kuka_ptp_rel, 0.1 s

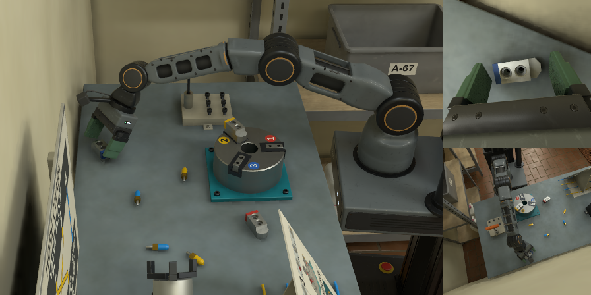R joints -1 63 45 26 48 -51, 767 73 32, 43 33 -84, 62 -79 0, 84. Torso joints 442. Base. Camera 469 1470 1162, 0 -78 -63, -100 -4 5

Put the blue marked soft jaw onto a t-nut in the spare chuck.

PTP_REL {A1 -0.04, A2 0.07, A3 -0.05, A4 0.00, A5 -0.05, A6 0.02}
GRIP(43.7)
